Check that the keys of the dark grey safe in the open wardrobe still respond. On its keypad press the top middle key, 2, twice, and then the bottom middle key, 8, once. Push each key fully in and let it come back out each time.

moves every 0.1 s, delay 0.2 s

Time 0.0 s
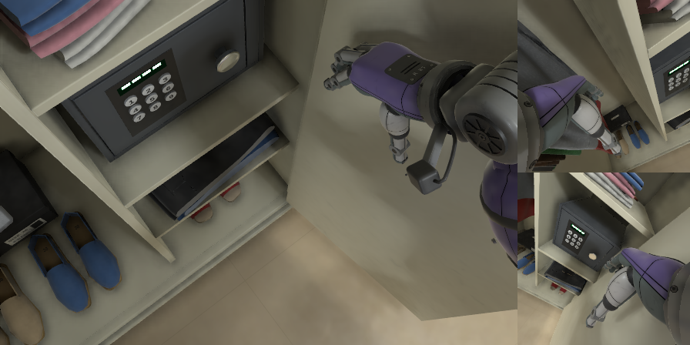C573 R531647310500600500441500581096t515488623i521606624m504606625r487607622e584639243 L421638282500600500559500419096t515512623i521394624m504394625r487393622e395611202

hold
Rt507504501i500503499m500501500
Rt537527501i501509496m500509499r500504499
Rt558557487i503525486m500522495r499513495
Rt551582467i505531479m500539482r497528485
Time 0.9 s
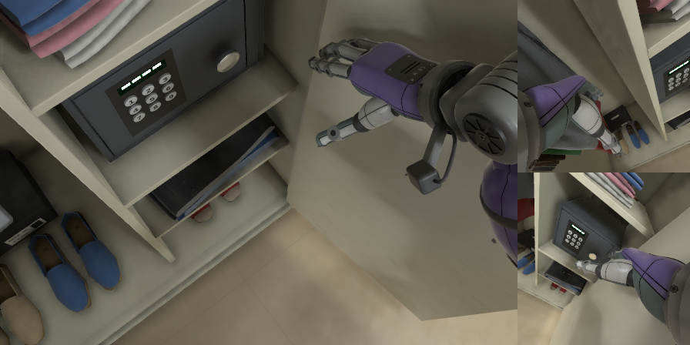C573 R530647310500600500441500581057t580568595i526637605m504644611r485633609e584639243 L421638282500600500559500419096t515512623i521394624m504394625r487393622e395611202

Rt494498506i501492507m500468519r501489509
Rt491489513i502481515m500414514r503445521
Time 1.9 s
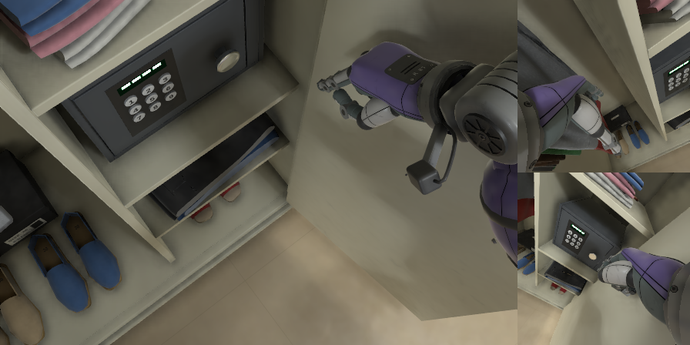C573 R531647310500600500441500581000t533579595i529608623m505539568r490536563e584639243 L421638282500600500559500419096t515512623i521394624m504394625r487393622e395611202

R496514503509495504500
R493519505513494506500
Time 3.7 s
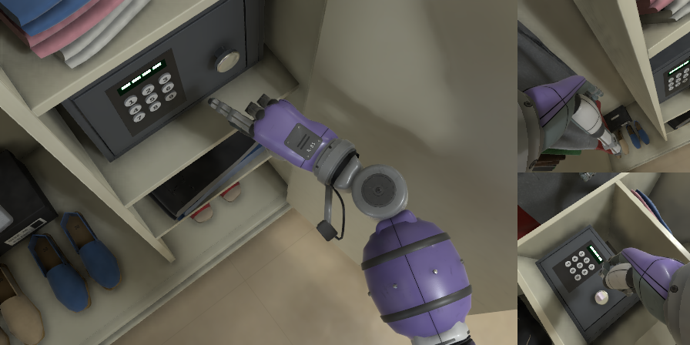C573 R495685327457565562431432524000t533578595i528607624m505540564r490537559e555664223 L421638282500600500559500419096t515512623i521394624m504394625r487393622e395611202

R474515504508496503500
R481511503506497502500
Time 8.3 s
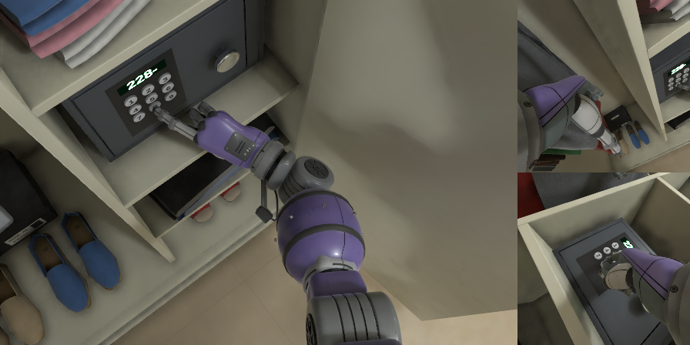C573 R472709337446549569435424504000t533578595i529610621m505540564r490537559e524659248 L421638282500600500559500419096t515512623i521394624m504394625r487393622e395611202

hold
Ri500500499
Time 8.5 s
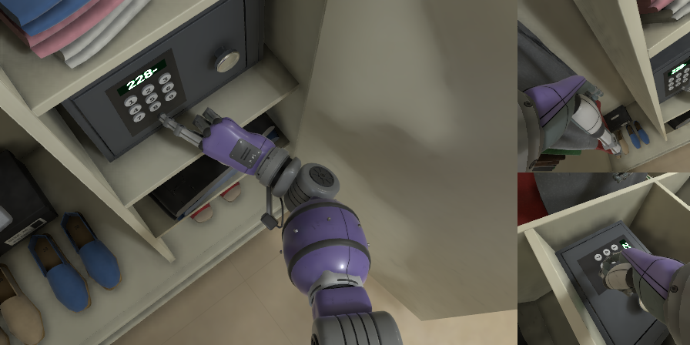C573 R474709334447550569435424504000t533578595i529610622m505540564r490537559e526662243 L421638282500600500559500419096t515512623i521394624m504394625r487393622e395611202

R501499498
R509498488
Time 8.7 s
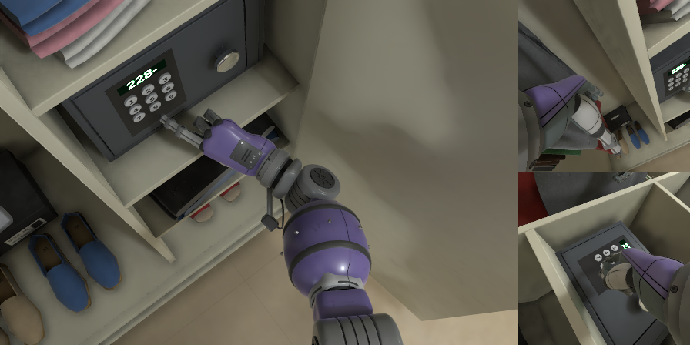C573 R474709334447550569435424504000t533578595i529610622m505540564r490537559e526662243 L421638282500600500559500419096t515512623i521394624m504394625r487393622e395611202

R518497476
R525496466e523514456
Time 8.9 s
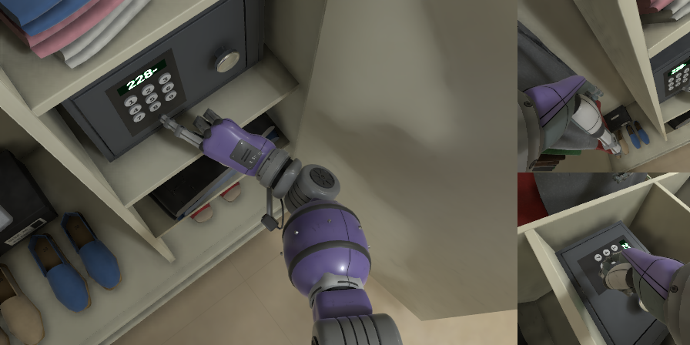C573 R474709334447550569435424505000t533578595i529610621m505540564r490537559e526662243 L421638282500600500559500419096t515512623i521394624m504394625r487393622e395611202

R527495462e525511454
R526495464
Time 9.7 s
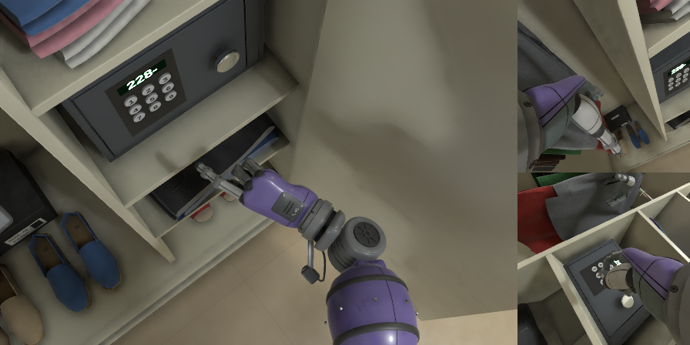C573 R489707313447550569435424505000t533578595i529610621m505540564r490537559e538669216 L421638282500600500559500419096t515512623i521394624m504394625r487393622e395611202

hold
R500500500
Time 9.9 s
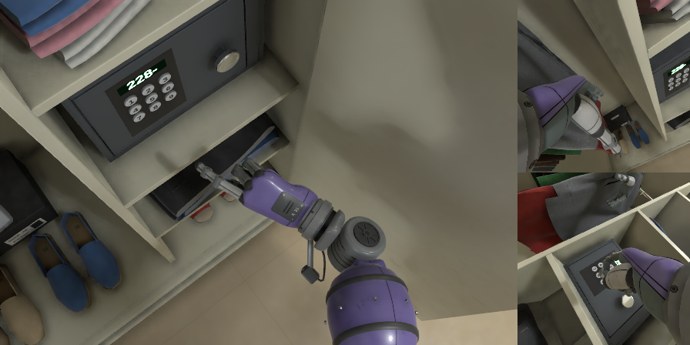C573 R489707313447550569435424505000t533578595i529610621m505540564r490537559e538669216 L421638282500600500559500419096t515512623i521394624m504394625r487393622e395611202

hold
hold
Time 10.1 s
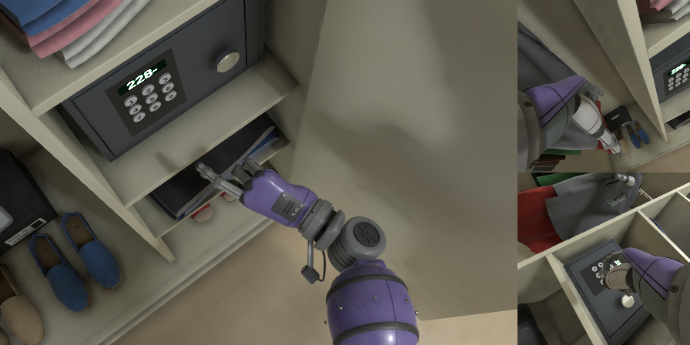C573 R489707313447550569435424505000t533578595i529610621m505540564r490537559e538669216 L421638282500600500559500419096t515512623i521394624m504394625r487393622e395611202

hold
hold
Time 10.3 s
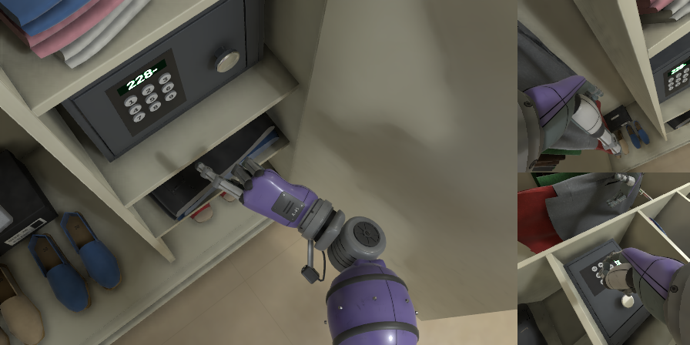C573 R489707313447550569435424504000t533578595i529610621m505540564r490537559e538669216 L421638282500600500559500419096t515512623i521394624m504394625r487393622e395611202

hold
hold
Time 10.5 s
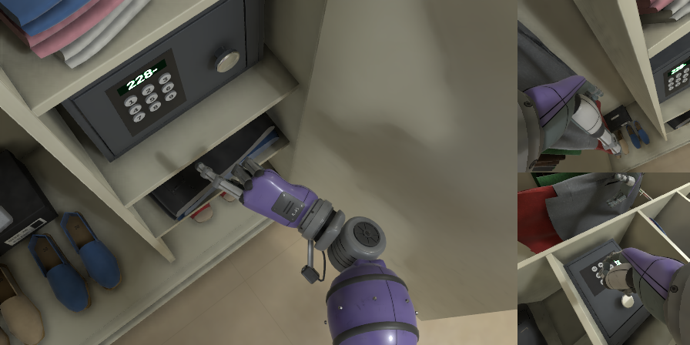C573 R489707313447550569435424504000t533578595i529610621m505540564r490537559e538669216 L421638282500600500559500419096t515512623i521394624m504394625r487393622e395611202

done
